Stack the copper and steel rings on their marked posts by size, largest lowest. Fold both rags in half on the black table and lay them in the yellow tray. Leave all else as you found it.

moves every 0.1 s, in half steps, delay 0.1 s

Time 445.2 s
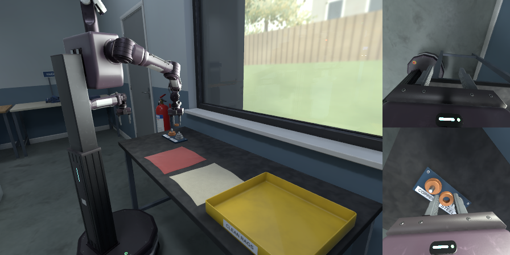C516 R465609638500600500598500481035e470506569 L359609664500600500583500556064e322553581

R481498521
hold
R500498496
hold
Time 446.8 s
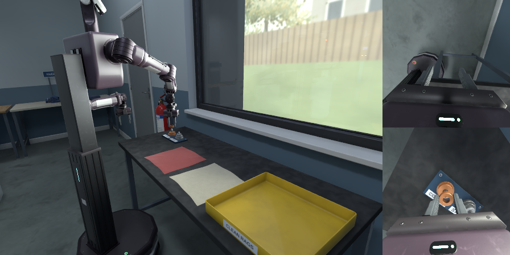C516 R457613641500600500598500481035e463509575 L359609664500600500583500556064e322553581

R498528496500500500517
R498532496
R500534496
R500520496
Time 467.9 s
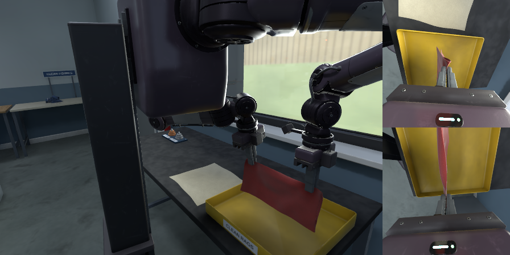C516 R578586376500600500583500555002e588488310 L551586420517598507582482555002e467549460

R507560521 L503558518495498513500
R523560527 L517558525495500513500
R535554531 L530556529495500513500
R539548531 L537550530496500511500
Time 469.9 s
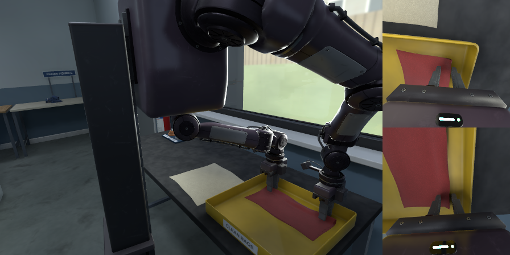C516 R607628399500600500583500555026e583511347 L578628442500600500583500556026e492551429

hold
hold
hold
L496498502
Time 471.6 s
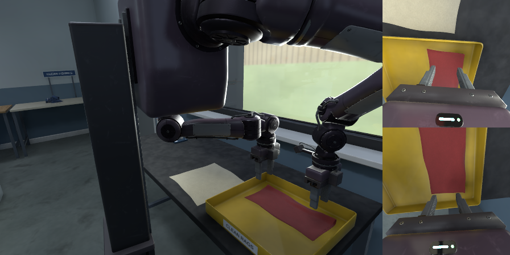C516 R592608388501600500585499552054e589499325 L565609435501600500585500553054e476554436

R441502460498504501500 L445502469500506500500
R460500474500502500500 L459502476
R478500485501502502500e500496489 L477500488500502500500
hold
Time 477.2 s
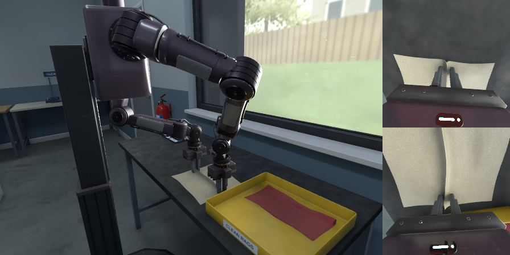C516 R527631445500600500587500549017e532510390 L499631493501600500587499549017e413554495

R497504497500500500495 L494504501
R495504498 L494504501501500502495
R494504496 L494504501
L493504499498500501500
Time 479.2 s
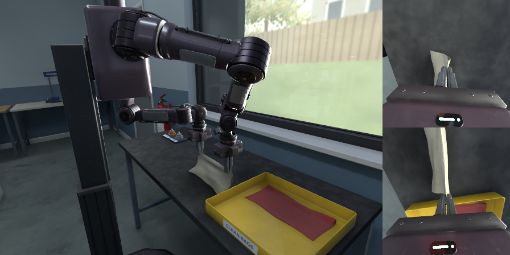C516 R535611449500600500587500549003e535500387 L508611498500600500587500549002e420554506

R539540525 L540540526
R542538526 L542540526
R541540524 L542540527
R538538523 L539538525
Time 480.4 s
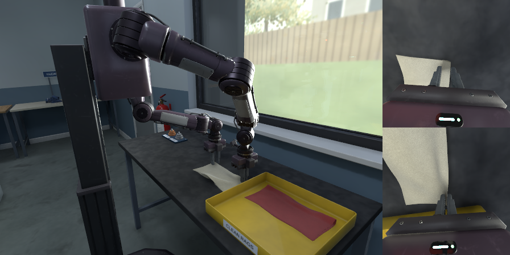C516 R554629460499600500587501549011e532510408 L527629509500600500587500549028e440551499

L496494500
R498490501 L497490499
R498484501 L498486501
R499474503 L501474502
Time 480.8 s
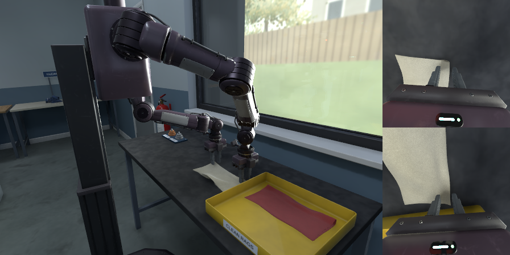C516 R554628460500600500587500549028e532510408 L527628509500600500587500549029e440551500

R500466500 L501464502
R499464498 L498466501
R496470500 L496472500
R496482502 L496482500
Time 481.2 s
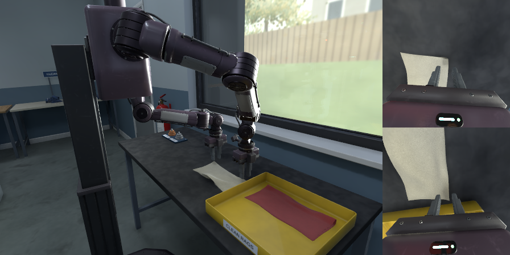C516 R554621460500600500587500549028e535505405 L527621509500600500587500549029e438552501

R498494501
L498500501
hold
hold
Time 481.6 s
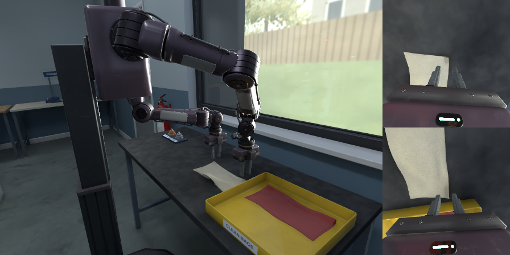C516 R555620460500600500587500549028e535505405 L527620509500600500587500549029e438552501

hold
R496498500
hold
R497498499
R497498499
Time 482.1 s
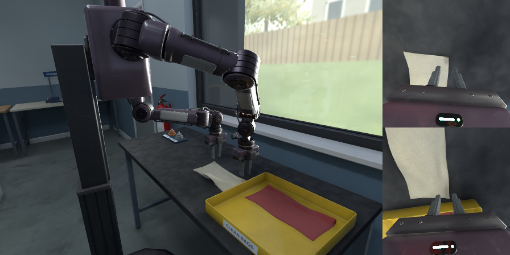C516 R554620460499600500587501549028e535505405 L527620509500600500587500549029e438552501

hold
hold
R496514506 L501516497
R494532511 L504532494
R494540511 L504540494
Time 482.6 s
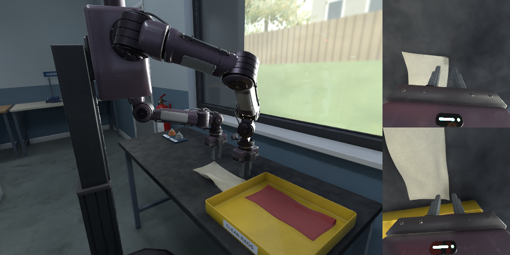C516 R554622461499600500587501549028e534506405 L527623508500600500587500549029e439551501

R497540508 L503540497e517494504
R497532503 L499534498e512496508
R496522500501500497492 L498522501500500500491e511498504
L497508499e507498501
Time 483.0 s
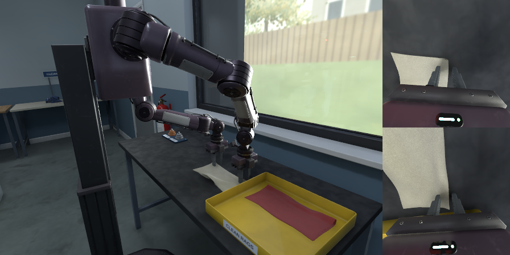C516 R554631462500600500587500549028e531511411 L528631508500600500587500549028e441550501

R497502497500500500482 L495502498499498498481
R497502497
R497502499500500500493 L495502498500500500472
R497502499500500500495
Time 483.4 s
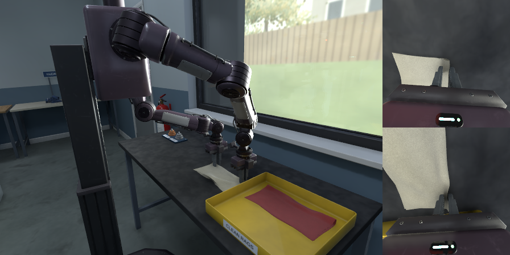C516 R553631462500600500587500549005e531512411 L528631507500600500587500549007e441551501

R497502499 L494506501
L493510503
R497502497
R495502498 L493512505
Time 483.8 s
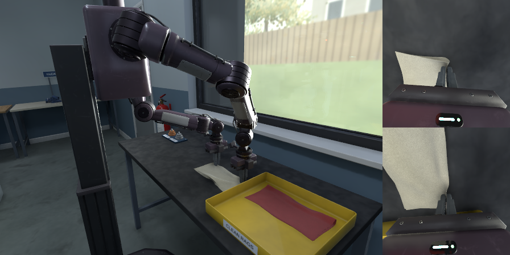C516 R553631462500600500587500549003e531512411 L528630506500600499587500549003e441551500

R495502498 L493512505
R495502498
hold
hold
R485482491 L486492502
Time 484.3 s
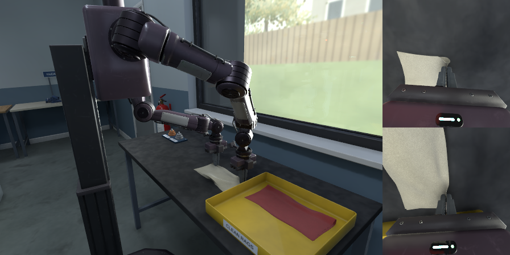C516 R553631462500600500587500549003e531512410 L527630506500600499587501549002e441551500

R471460484e517470464 L473470492
R463436479e521458452 L461444480
R454424474e518456446 L452426475
R457418475 L453418477
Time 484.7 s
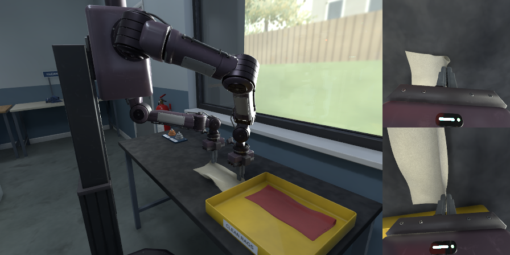C516 R547621458500600500587500549002e535504399 L522621504501600500587500549002e430553501

R463414481 L462414482502500499500
R475408487 L476408489505500491500
R481404491498498501500 L484404494508500483500
R488402498498496501500e507450482 L487402499509496481500
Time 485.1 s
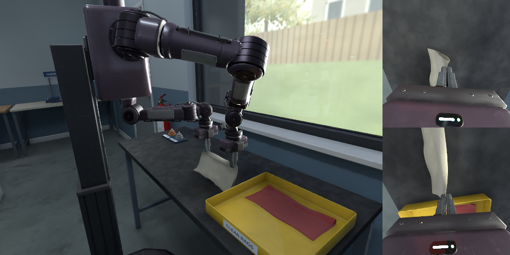C516 R540604454500600501587500549002e536497391 L515604500504600502587495549002e423554506

R495412509498494501500e507454497 L489412505507494482500
R507444521500490500500 L492444512503490488500
R513478529500486500500 L494478516500486496500
R511496521498490501500 L496494511499490498500
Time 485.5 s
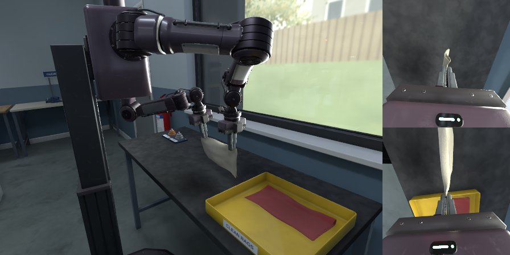C516 R539587456500600501584499553002e538488388 L513587500517598507583482553002e419553517

L500498504
hold
hold
hold
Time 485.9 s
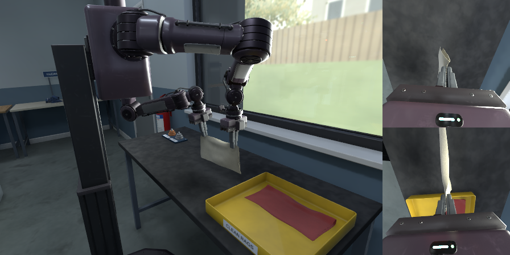C516 R541586459500600500582500557002e538488391 L513586502517598508581481556002e418553518

hold
hold
R500498500
hold
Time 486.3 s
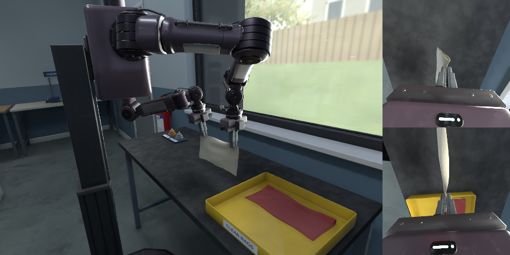C516 R541586459500600500582500557002e538488391 L513586502517598508581481556002e419553518

hold
hold
hold
R498500501
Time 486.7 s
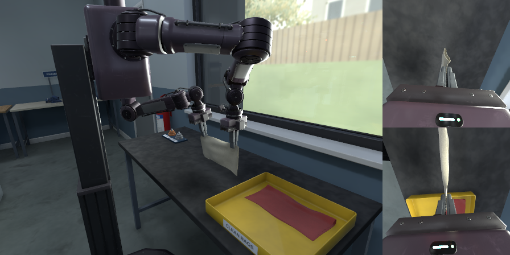C516 R541586458500600500582500557002e538487391 L513586502517598508581481556002e418553518

hold
B501496500
B502488500
B503479499
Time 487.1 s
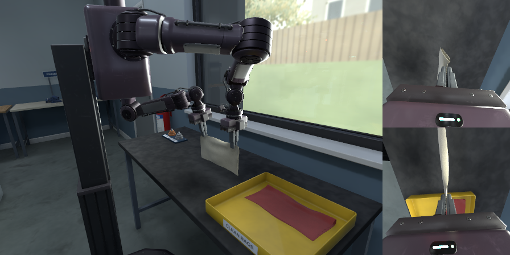C516 R541586458500600500582500557002e539488391 L513586502518598507581481556002e419553517

B505470498
B506462498
B507455498
B508450498
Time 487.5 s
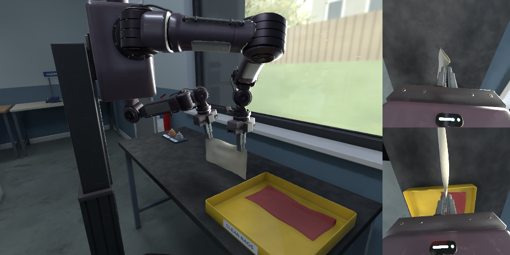C516 R548586447500600500582500557002e545488380 L520586491518598507581481556002e426553507

B509446498
B509444497
B510442497
B510442497
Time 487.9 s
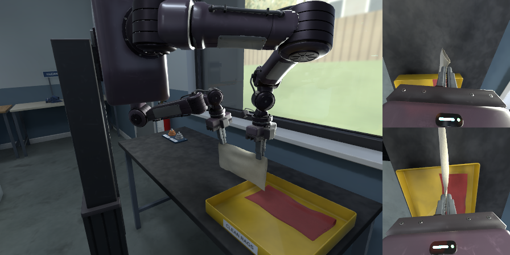C516 R562586426500600500583500556002e558488359 L534586470518598507581481555002e440553487

B509443498
B508446498
B508451498
B507457497
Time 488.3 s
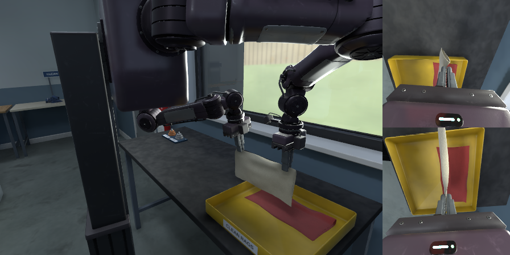C516 R576587403500600500583500556002e571488336 L548586447517598507582481555002e454553465

B506463498
B505471499
B504479499
B502488499
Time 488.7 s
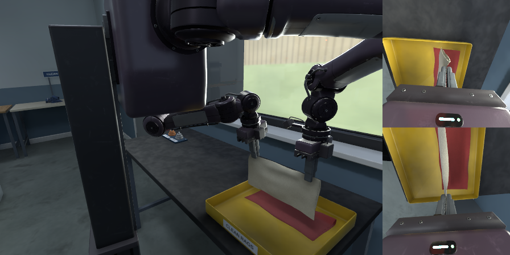C516 R585586388500600500583500555002e580488322 L558586432517598507582481554002e463553451

hold
hold
B500500500
hold
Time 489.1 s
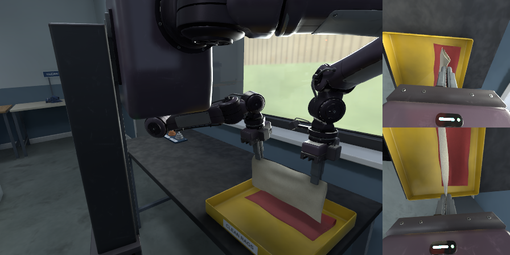C516 R587586386500600500584500555002e582488319 L559586430518598507582481554002e465553448

hold
hold
hold
hold
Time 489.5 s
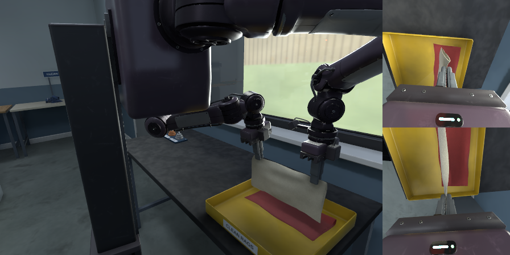C516 R587586385500600500584500555002e582488318 L560586429518598507582481554002e466553448

hold
hold
hold
hold
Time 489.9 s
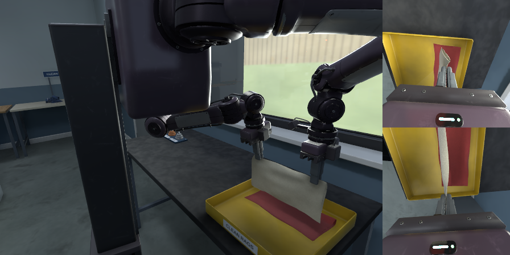C516 R587586385500600500584500555002e582488318 L559586429518598507582481554002e466553448

hold
hold
hold
R497522499 L495524498498500505500
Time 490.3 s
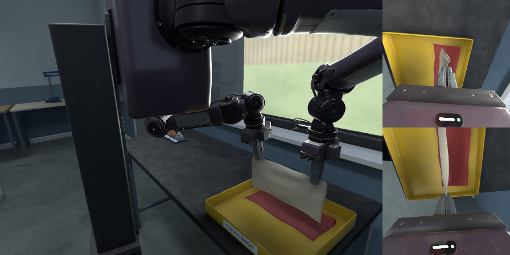C516 R587586385500600500584500555002e582488318 L560586429518598507582481554002e466553448

R494548496 L489550494494498511500
R481560486 L478560484493498514500
R469558479 L466558476495500513500
R459552472 L455554471496500511500
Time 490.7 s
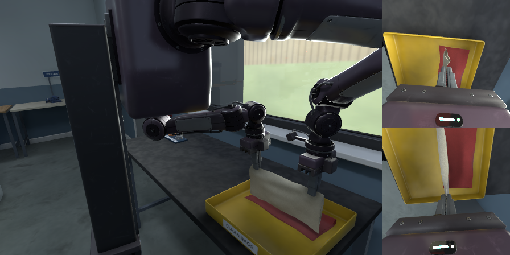C516 R585597384500600500584501555002e581492319 L556597427509600503583491555002e465554442

R454546470 L450548469496500511500
R452546469 L450546469496500511500
R454546470 L452544470497500508500
R458544473e493518490 L456544473
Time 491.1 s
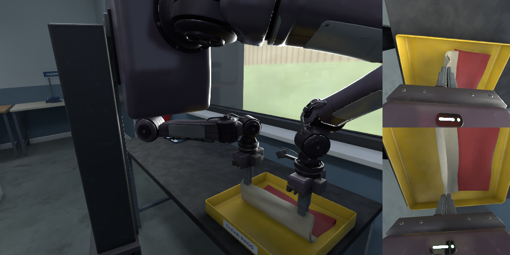C516 R575608377500600500584500555002e579498315 L546608420501600500583499555002e459554438

R460540474 L458542474
R458540474 L458540474
R458540473 L458540474
R458540473 L458542473
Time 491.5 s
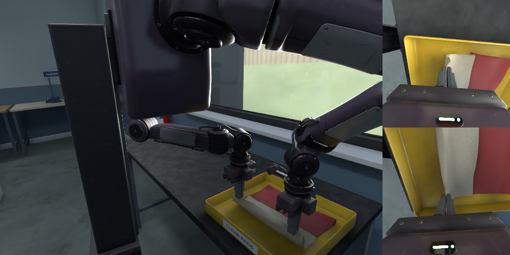C516 R566618371500600500584500555002e577503312 L537618414500600500583500555002e452553437

R460540474500498500523 L460540474500500500524
R464538476 L464536476
R471530482 L468530481
R483516490 L483516490
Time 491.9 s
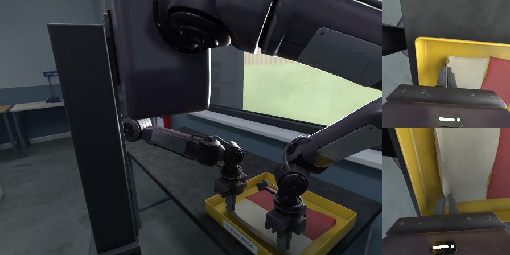C516 R557627365500600500583501556016e575508310 L529627409500600500583500555008e446552435

hold
R498498501 L498500501
hold
hold
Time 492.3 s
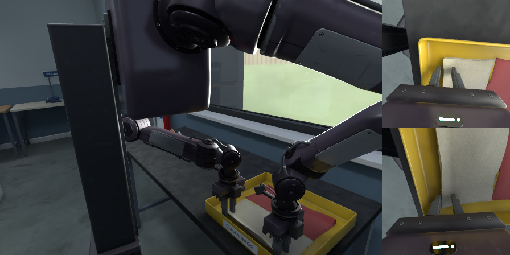C516 R556628364500600500583500556025e574510310 L527628408500600500583500555026e445552434

hold
R498476501 L498476501
R498452501499500498512e509472490 L498450501500500500511
R498428501e511460484 L498426501
R498412501500500500540e509454476 L499412503499500498540
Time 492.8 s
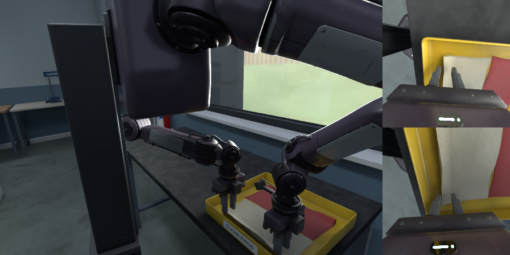C516 R556623365500600500583500556025e575507308 L527623408500600500583500555026e445552437

R496404502500500500540e507456475 L501404502501500493540
R496406500500500500540e505456481 L501406502506500489540
R498426501500500500540 L499426503506498489540
R498448501498500501540 L499450503504500489540
